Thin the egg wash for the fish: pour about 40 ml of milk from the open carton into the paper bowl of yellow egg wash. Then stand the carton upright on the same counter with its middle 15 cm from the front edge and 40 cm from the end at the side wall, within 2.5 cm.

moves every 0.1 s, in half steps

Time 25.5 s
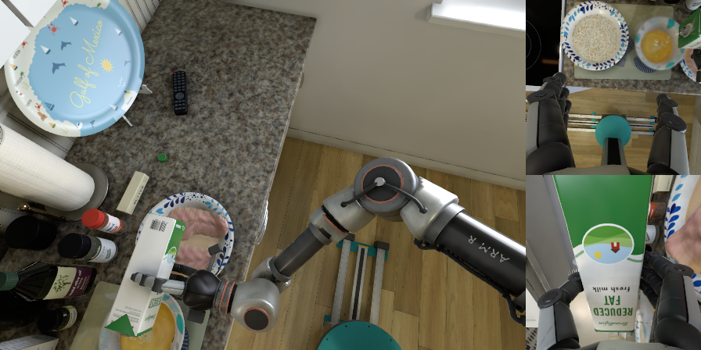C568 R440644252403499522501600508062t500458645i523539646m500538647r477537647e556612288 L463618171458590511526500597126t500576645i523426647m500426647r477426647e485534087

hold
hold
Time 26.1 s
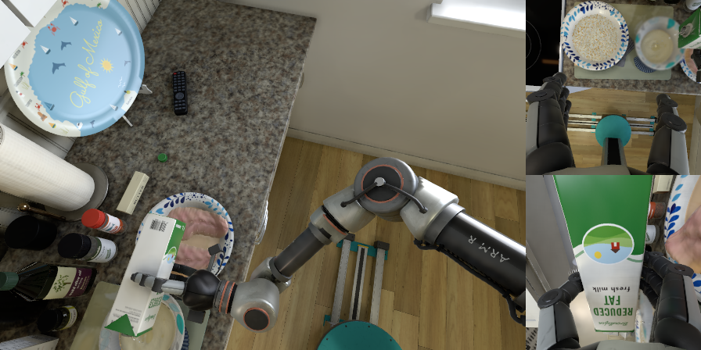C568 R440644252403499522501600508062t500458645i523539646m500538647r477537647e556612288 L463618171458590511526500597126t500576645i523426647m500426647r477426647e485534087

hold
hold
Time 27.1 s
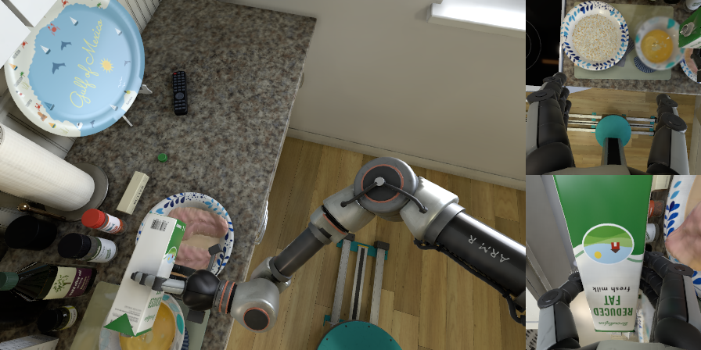C568 R440644252403500522500600503062t500458645i523539646m500538647r477537647e556612288 L463618171458590511526500597126t500576645i523426647m500426647r477426647e485534087

R500494500475500505500
R501494503468500507500
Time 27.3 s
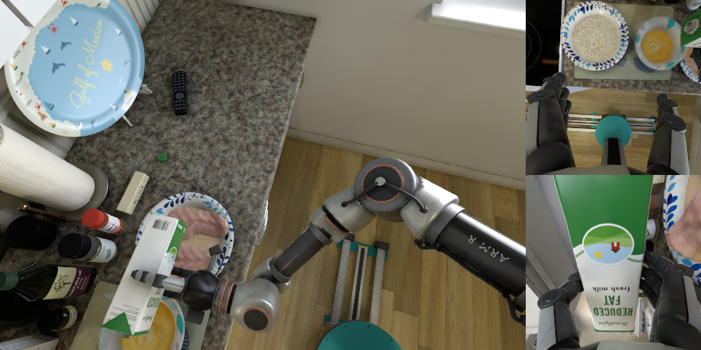C568 R440644252403500522498600492062t500458645i523539646m500538647r477537647e556613288 L463618171458590511526500597126t500576645i523426647m500426647r477426647e485534087

R503492505466502508500
R505488510466502508500
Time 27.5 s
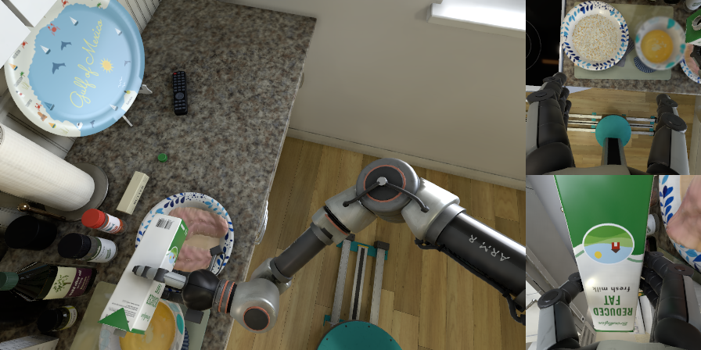C568 R440643252403500523495598478062t500458645i523539646m500538647r477537647e557614288 L463618171458590511526500597126t500576645i523426647m500426647r477426647e485534087

R507484517466500508500
R509480526466500508500e520492517
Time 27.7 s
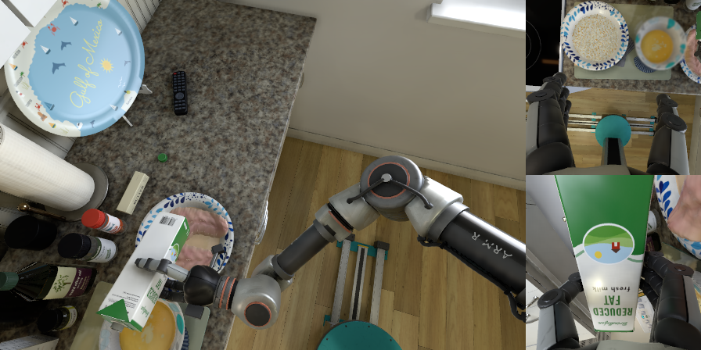C568 R441641255403500523492593465062t500458645i523539646m500538647r477537647e559614289 L463618171458590511526500597126t500576645i523426647m500426647r477426647e485534087

R514480536466502508500e523490520
R520480557467504511500e535488528
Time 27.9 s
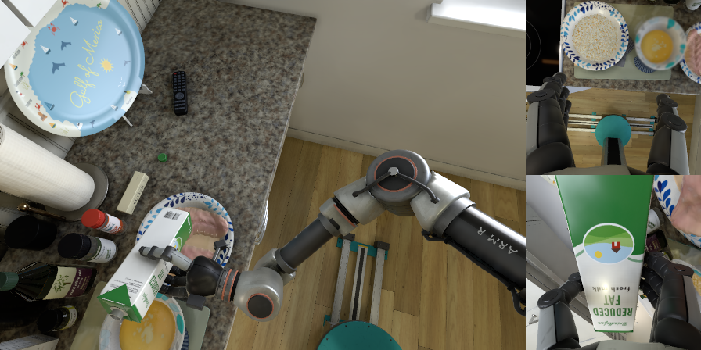C568 R442639259403500524488587453062t500458645i523539646m500538647r477537647e562613292 L463618171458590511526500597126t500576645i523426647m500426647r477426647e485534087

R524482571467504511500e543486530
R528482582467504511500e550484533
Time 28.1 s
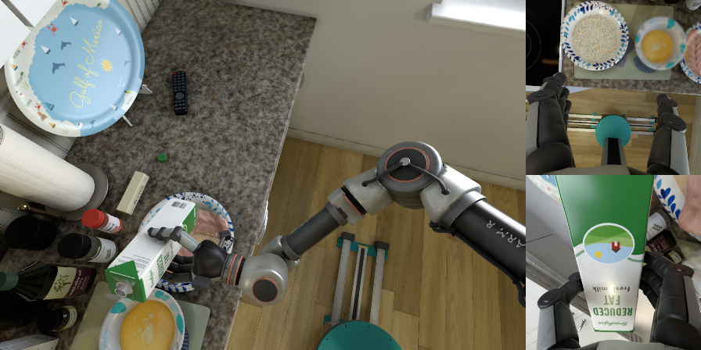C568 R445637268403500526484580442062t500458645i523539646m500538647r477537647e567612295 L463618171458590512526500597126t500576645i523426647m500426647r477426647e485534087

R530482589468506509500e552480533
R531482594468508509500e551478531
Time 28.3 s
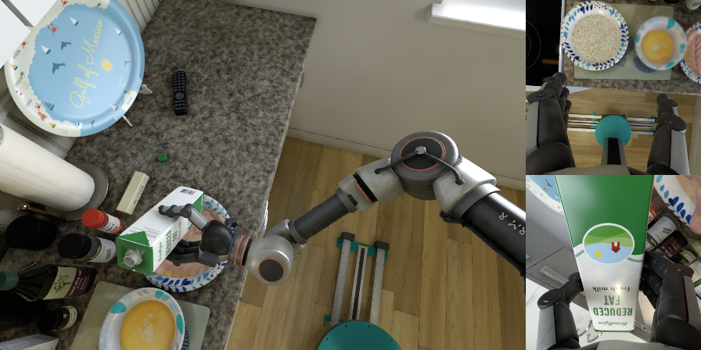C568 R448635278404500528480571432062t500458645i523539646m500538647r477537647e572610299 L464618171458590511526500597126t500576645i523426647m500426647r477426647e485534087

R531484594469508511500e550478527
R531486594472508510500
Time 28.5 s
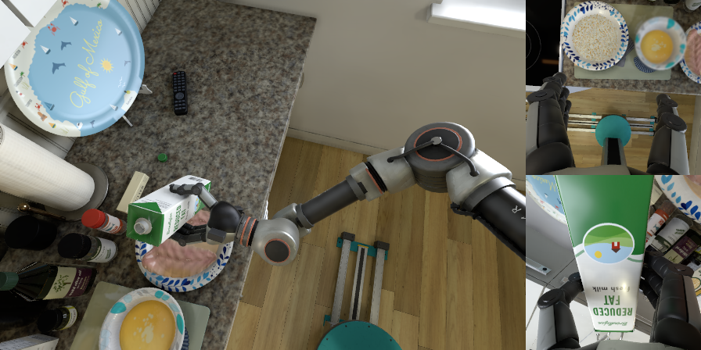C568 R452634289405499531475561425062t500458645i523539646m500538647r477537647e578607302 L463618171458590511526500597126t500576645i523426647m500426647r477426647e485534087

R532488596474512510500
R532496596477516512500
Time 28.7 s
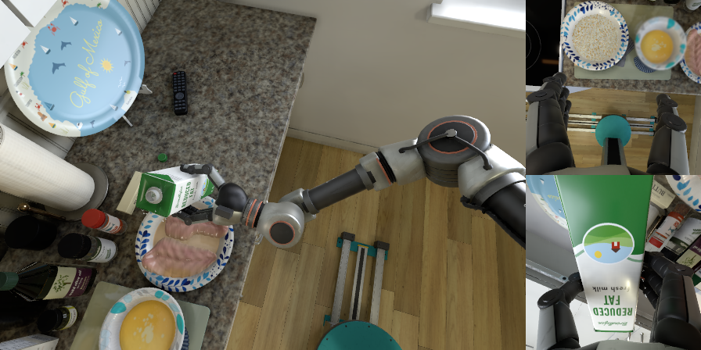C568 R456633300407499536469552421062t500458645i523539646m500538647r477537647e583605304 L464618171458590511526500597126t500576645i523426647m500426647r477426647e485534087

R532500596482518511500
R534502599486520510500e524490510
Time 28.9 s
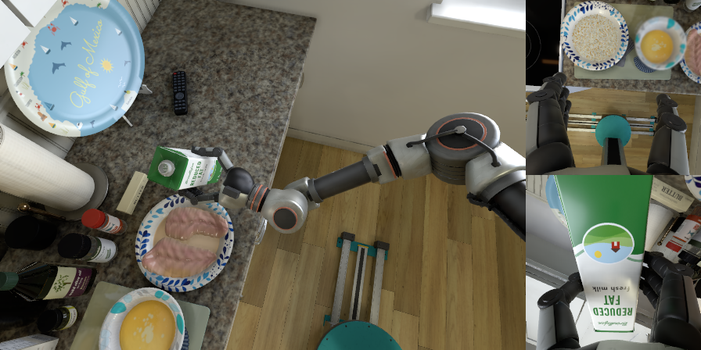C568 R459633311409498542461545420062t500458645i523539646m500538647r477537647e587605305 L464618171458590511526500597126t500576645i523426647m500426647r477426647e485534087

R532502598486520512500e518490508
R532504598486522512500
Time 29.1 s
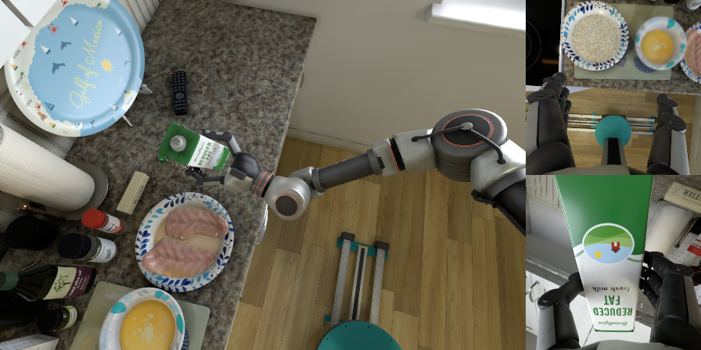C568 R463634322413496549453538420062t500458645i523539646m500538647r477537647e589604306 L464618171458590511526500597126t500576645i523426647m500426647r477426647e485534087

R532504596486522510500
R534506597486522510500
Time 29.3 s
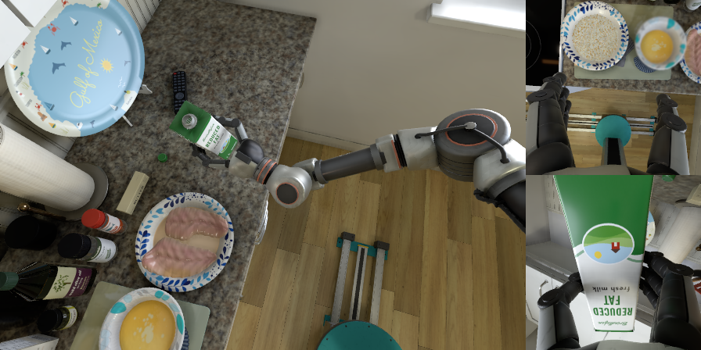C568 R466634333418496556445532423062t500458645i523539646m500538647r477537647e590604306 L463618171458590511526500597126t500576645i523426647m500426647r477426647e485534087

R534504599486522510500
R532506598486522510500
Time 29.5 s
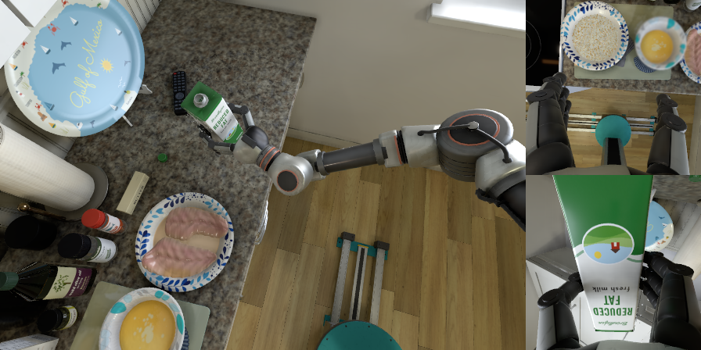C568 R470635344423496563438525426062t500458645i523539646m500538647r477537647e592604306 L464618171458590511526500597126t500576645i523426647m500426647r477426647e485534087

R532502598486522512500e496498501
R532504596486522512500
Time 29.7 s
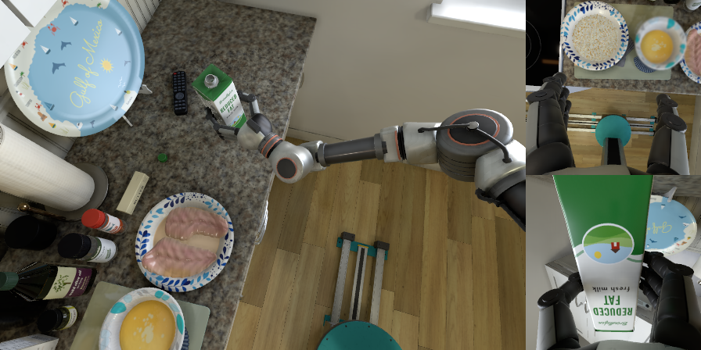C568 R474636355428496570431518430062t500458645i523539646m500538647r477537647e591604306 L464618171458590511526500597126t500576645i523426647m500426647r477426647e485534087

R532504596486522510500
R532504596486522510500
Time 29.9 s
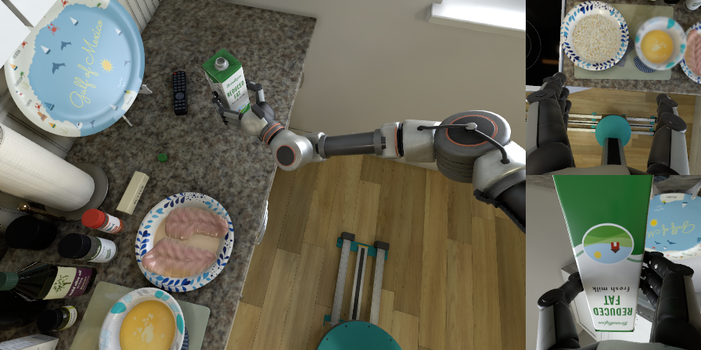C568 R478637366434497575425511435062t500458645i523539646m500538647r477537647e591605306 L463618171458590511526500597126t500576645i523426647m500426647r477426647e485534087

R532504598486520510500
R530508596487516508500
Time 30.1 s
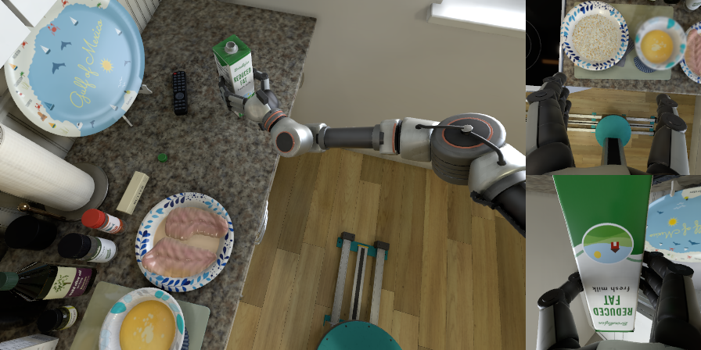C568 R481637377440498580420505440062t500458645i523539646m500538647r477537647e589606305 L464618171458590511526500597126t500576645i523426647m500426647r477426647e485534087

R531510594491514508500
R529516587494508505500
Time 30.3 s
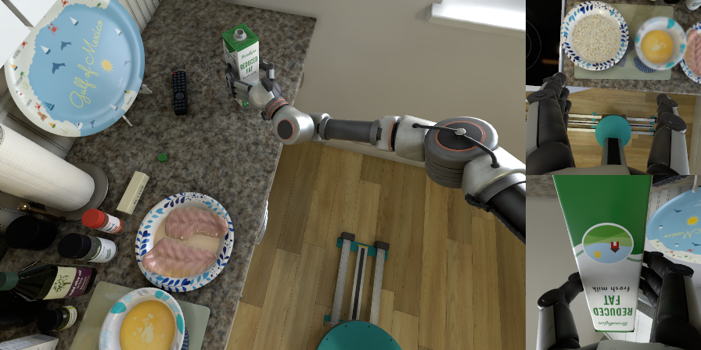C568 R485639388444499583417501444062t500458645i523538646m500537647r477537647e587607304 L464618171458590511526500597126t500576645i523426647m500426647r477426647e485534087

R524522575497504501500
R520528557
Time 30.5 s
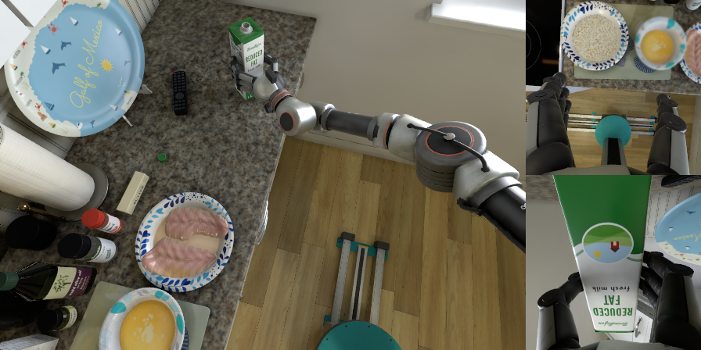C568 R487642396444499583417500444062t500458645i523538646m500537647r477537647e582608303 L464618171458590511526500597126t500576645i523426647m500426647r477426647e485534087

R513528540
R506524521
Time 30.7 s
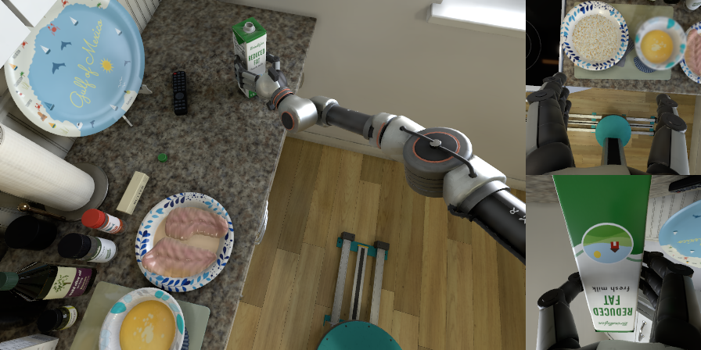C568 R489645400444499583417500444062t500458645i523538646m500537647r477536647e577610300 L464618171458590511526500597126t500576645i523426647m500426647r477426647e485534087

R502518507
R500512500
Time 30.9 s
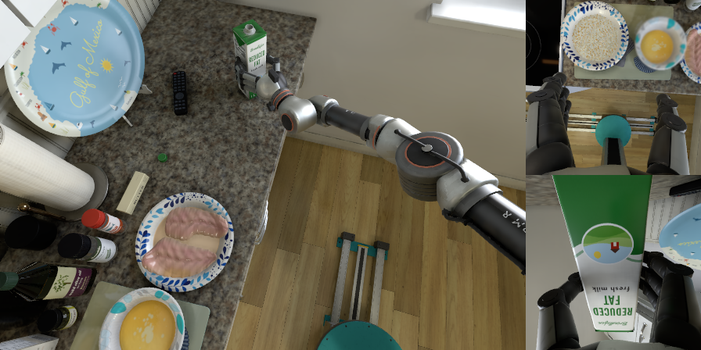C568 R489647400444499583417500444062t500458645i523538646m500537647r477536647e575611299 L463618171458590511526500597126t500576645i523426647m500426647r477426647e485534087

R500504500
R501502498498500499500
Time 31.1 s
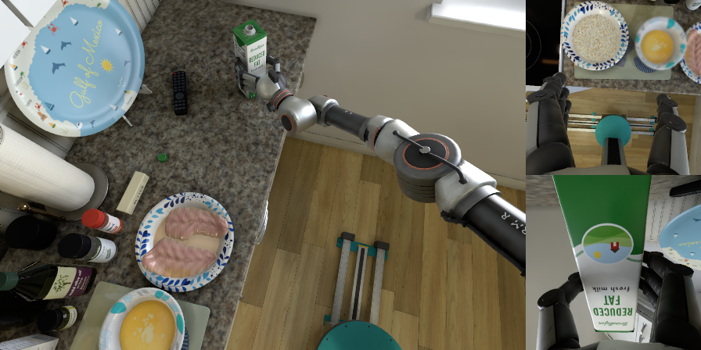C568 R489647400444499583417500444062t500458645i523538646m500537647r477536647e574611298 L464618171458590511526500597126t500576645i523426647m500426647r477426647e485534087

hold
R500502500
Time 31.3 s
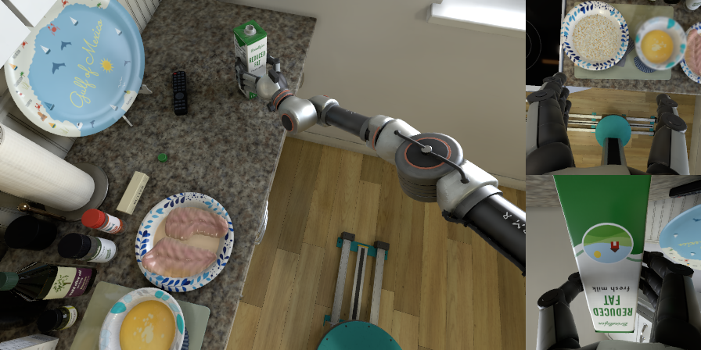C568 R489647400445500583417500445062t500458645i523538646m500537647r477536647e574611299 L464618171458590511526500597126t500576645i523426647m500426647r477426647e485534087

hold
R500500500
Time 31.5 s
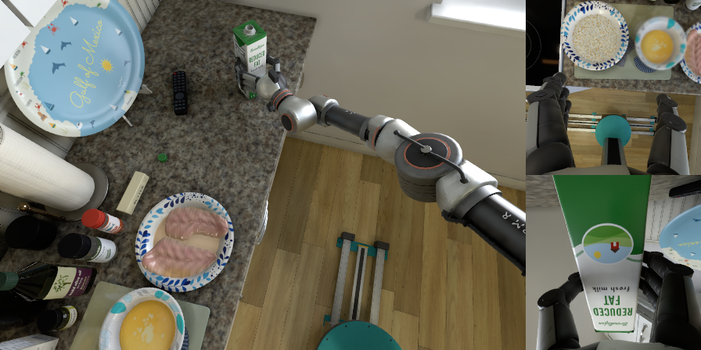C568 R489647400444500583417500444062t500458645i523538646m500537647r477536647e574611299 L464618171458590511526500597126t500576645i523426647m500426647r477426647e485534087

hold
hold
